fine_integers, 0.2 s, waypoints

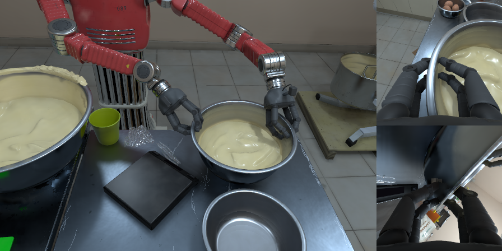R 656 336 126, 56 64 -53, -17 71 68, 1, tips 19 -7 146, 18 11 146, -18 9 148, -18 -7 145. L 681 623 123, 74 15 -65, 21 -98 2, 0, tips 18 7 145, 18 -6 146, -18 -6 145, -18 7 146. Camera 1307 254 713, -75 7 -66, 5 100 5
65578,33599,12566,956,23105,10008,146,1894,-670,14628,1842,1076,14606,-1842,897,14761,-1842,-744,14479,68065,62281,12331,-27769,-3107,-12755,0,1818,652,14488,1842,-649,14588,-1842,-566,14534,-1842,707,14560

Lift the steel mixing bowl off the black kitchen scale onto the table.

65160,34504,12788,254,22661,11538,0,1870,1973,12992,1842,-2687,12229,-1842,-2823,12196,-1842,2732,12248,68187,63309,12256,-27691,-3197,-12785,17,1837,-1586,13176,1742,2830,12101,-1942,2728,12235,-1942,-2605,12448
